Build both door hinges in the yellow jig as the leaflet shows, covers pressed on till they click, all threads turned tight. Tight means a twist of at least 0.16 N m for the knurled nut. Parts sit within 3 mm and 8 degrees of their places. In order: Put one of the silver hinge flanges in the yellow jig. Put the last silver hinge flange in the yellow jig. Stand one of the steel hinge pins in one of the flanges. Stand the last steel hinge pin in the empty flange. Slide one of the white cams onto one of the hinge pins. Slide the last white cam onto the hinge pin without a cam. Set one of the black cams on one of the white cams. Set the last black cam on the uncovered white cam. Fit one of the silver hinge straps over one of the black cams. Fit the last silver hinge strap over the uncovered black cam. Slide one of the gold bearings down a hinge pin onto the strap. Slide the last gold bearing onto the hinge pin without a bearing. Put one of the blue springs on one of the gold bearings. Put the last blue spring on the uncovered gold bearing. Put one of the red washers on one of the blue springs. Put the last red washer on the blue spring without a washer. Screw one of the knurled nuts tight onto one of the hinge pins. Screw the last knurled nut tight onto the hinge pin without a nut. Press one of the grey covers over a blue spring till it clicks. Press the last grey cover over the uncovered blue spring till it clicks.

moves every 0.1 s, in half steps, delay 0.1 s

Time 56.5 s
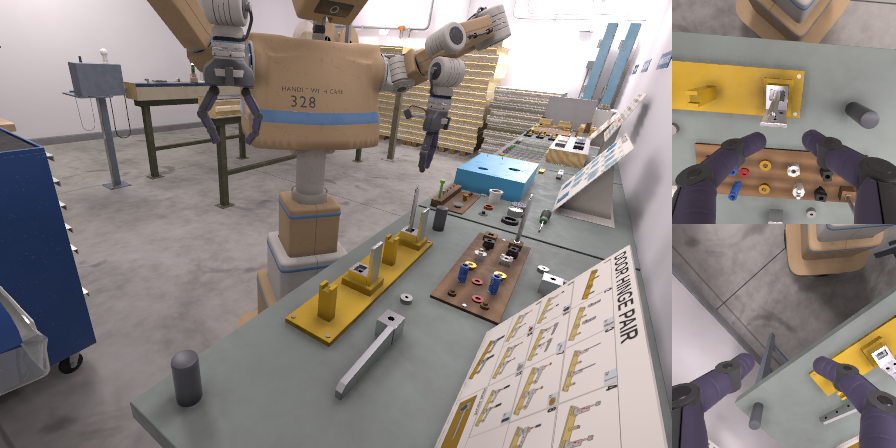C524 R451545434500600500597500525050t500466646i500533647e404465461 L569564485496600501545501589030t500523646i500477646e604476525

L583506497501454497500
L595516495501444497500
L607526493501434496500
L615532493501426496500
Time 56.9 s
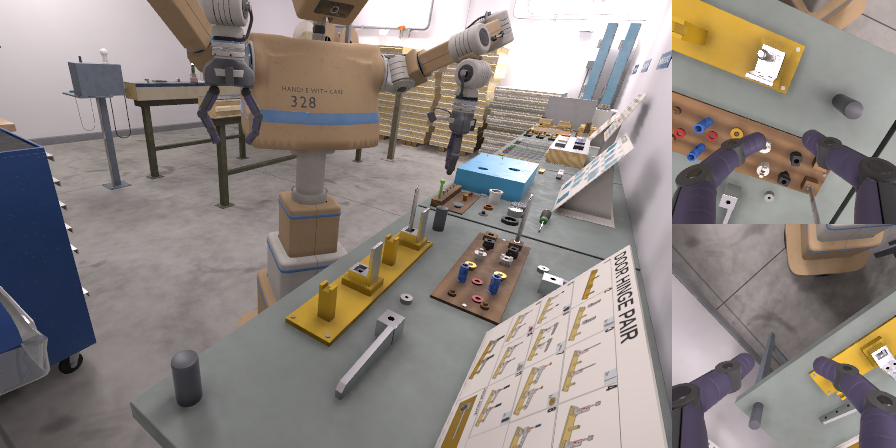C524 R451544434500600500597500525050t500466646i500533647e403465461 L586565483497600501513499599030t500523646i500477646e610479530

L622534493499418496500e522532510
L622536493499420496500e515530501
L619536492499424496500
L622540493498426494500
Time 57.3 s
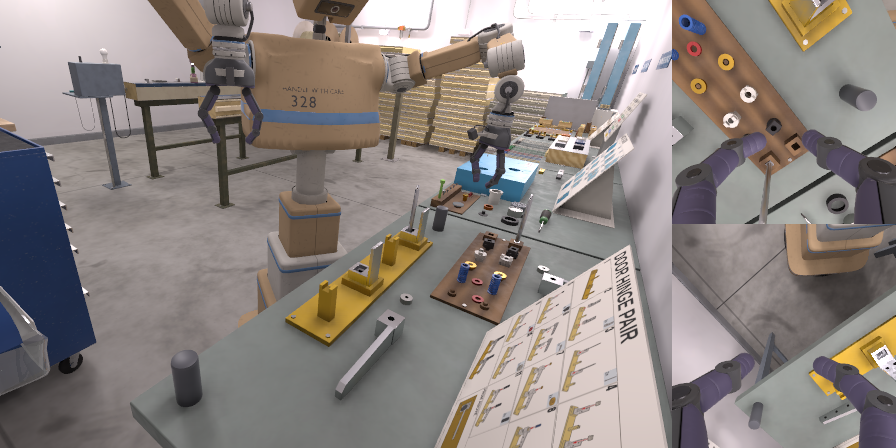C524 R451544434500600500597500525050t500466646i500533647e403465461 L611572481498600500459499591030t500523646i500477646e615486533

L613542491498438494500
L601544493499450496500
L575546493499470496500
L555548495499484496500
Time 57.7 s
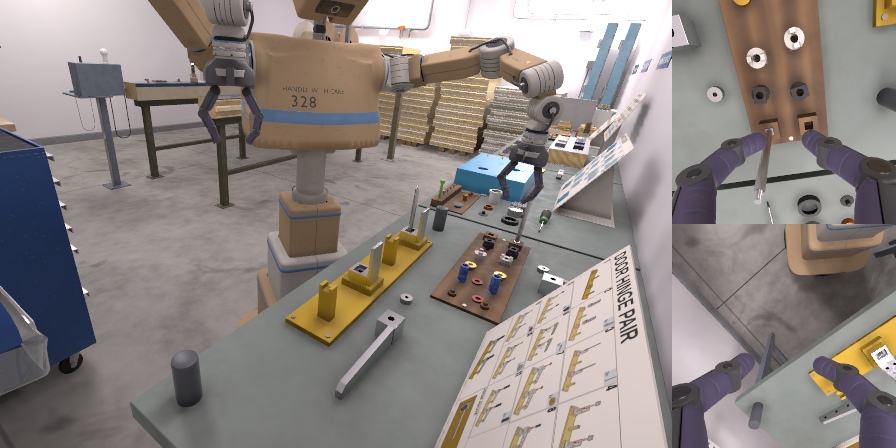C524 R451544434500600500597500525050t500466646i500533647e403465461 L635581480498600500423499563030t500523646i500477646e615495528

L530544497
L510534499e492540482
L500520500e496530489
hold
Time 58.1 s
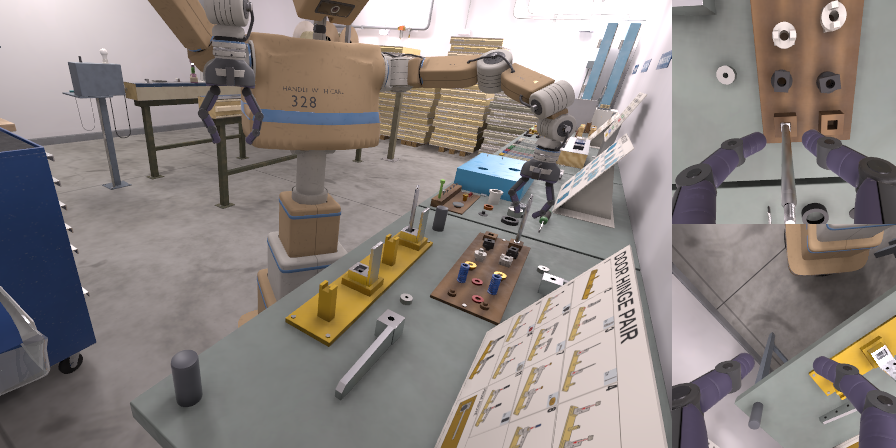C524 R451544434500600500597500525050t500466646i500533647e403465461 L643591479499600500418500557030t500523646i500477646e613504522

L496498501
hold
hold
L499502511500498500500
